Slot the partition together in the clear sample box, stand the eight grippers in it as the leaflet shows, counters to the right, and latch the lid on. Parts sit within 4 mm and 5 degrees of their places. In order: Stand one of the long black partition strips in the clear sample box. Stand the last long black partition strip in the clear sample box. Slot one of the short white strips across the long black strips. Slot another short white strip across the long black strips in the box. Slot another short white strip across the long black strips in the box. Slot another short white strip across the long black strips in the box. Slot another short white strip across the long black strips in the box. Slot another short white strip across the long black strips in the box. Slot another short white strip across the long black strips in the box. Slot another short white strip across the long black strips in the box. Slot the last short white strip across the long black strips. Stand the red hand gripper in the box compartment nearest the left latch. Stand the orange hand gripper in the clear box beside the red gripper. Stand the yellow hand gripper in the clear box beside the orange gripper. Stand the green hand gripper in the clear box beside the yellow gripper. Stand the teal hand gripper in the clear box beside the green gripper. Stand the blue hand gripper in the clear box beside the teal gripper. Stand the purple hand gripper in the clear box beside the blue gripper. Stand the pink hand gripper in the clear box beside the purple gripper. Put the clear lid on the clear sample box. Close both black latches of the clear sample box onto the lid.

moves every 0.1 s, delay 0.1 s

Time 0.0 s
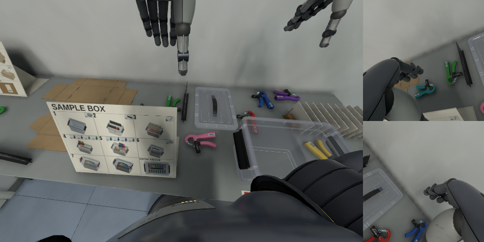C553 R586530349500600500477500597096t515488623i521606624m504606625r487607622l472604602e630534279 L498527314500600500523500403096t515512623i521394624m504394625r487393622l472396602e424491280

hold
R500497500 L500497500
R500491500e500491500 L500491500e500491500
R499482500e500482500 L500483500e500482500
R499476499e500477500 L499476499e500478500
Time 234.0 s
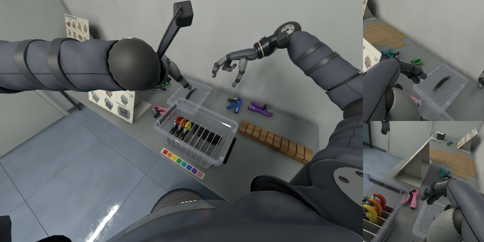C553 R546575362466590471415484550075t515502624i523591626m507592626r490540566l478539559e621556299 L500556336556575536550504414076t515499624i524408626m506408626r490460566l478460559e406527294

B500500584
B499500584
B499500582
B500500580
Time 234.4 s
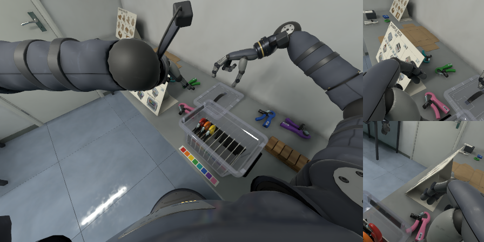C553 R546575362466590471415484550075t515502624i523591626m507592626r490540566l478539559e618556302 L500556336556575536550504414076t515499624i524408626m506408626r490460566l478460559e404527291

B500500578
B500500576
R500500499 B500500572
B500500567
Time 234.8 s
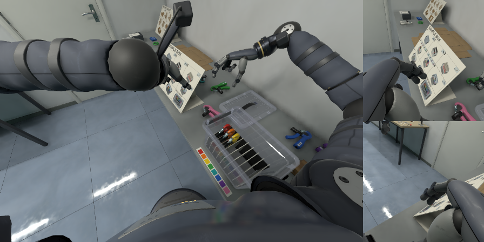C553 R546575362466590471415484550075t515502624i523591626m507592626r490540566l478539559e621556299 L500556336556575536550504414076t515499624i524408626m506408626r490460566l478460559e406527294

B500500562
B500500557
R501500500 L501500500 B500500551
B500500544
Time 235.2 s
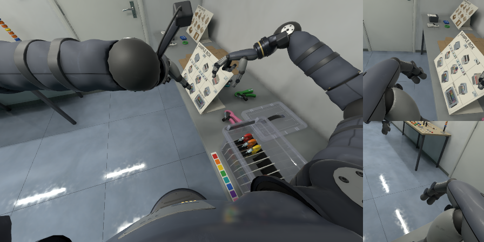C553 R546575362466590471415484550075t515502624i523591626m507592626r490540566l478539559e621556299 L500556337556575536550504414076t515499624i524408626m506408626r490460566l478460559e406528295

B500500537
R501500499 B500500530
L501499499 B500500523
B500500516
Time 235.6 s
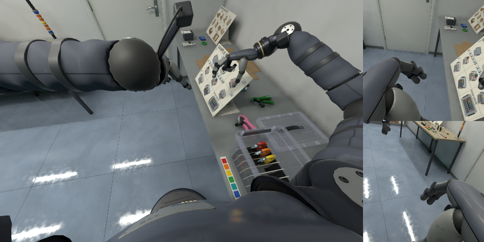C553 R546575362466590471415484550075t515502624i523591626m507592626r490540566l478539559e621556300 L500556337556575536550504414076t515499624i524408626m506408626r490460566l478460559e406527294

R502499500 L502500500 B500500508
B502500502
B509500499
B518500499
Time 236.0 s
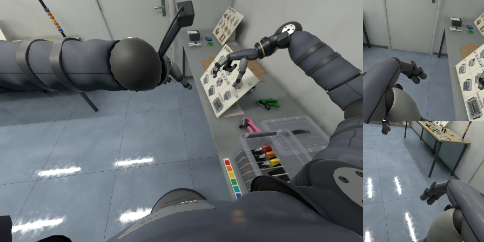C553 R547575362466590472415484550075t515502624i523591626m507592626r490540566l478539559e621556299 L501556337556575536550504414076t515499624i524408626m506408626r490460566l478460559e406527295

B528500499
B536500499
B544500499
B551500499
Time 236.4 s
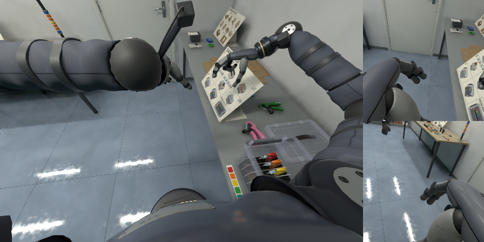C553 R547575362466590472415484550075t515502624i523591626m507592626r490540566l478539559e621556302 L500556337556575536550504414076t515499624i524408626m506408626r490460566l478460559e406527298

B557500499
R499501501 B561500499
B565500500
B568500500
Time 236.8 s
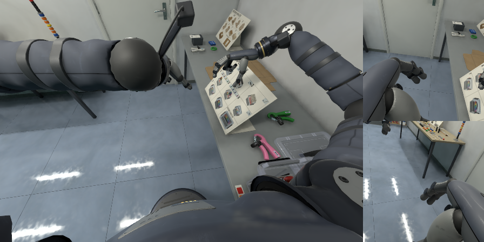C553 R547575362466590472415483550075t515502624i523591626m507592626r490540566l478539559e621556299 L500556337556575536550505414076t515499624i524408626m506408626r490460566l478460559e406527295

B569500500
B569500499
B568500499
B565500500
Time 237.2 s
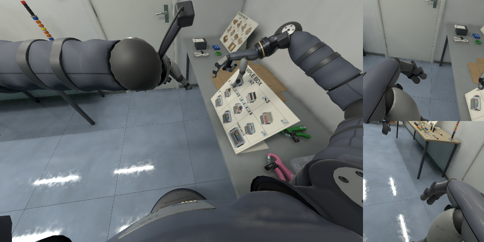C553 R547575362466590471415484550075t515502624i523591626m507592626r490540566l478539559e620556302 L500556337556575536550504414076t515499624i524408626m506408626r490460566l478460559e406527298

B561500500
B556500500
L500499498 B550500500
B544500500
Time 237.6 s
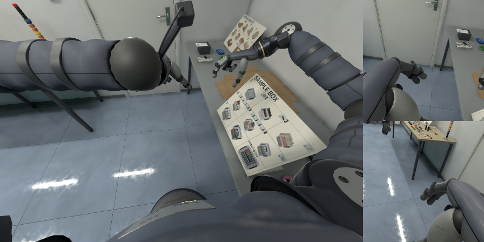C553 R547575362466590471415484550075t515502624i523591626m507592626r490540566l478539559e621556298 L501556336556575536550504414076t515499624i524408626m506408626r490460566l478460559e407527294

B536500499
B527500499
B518500500
B510500500
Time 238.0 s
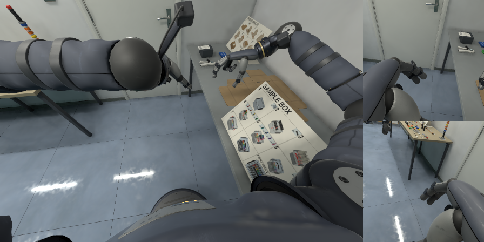C553 R547575362466590471415484550075t515502624i523591626m507592626r490540566l478539559e621556298 L500556336556575536550504414076t515499624i524408626m506408626r490460566l478460559e407527294

B504500498
B504500491
B508500482
B514500471
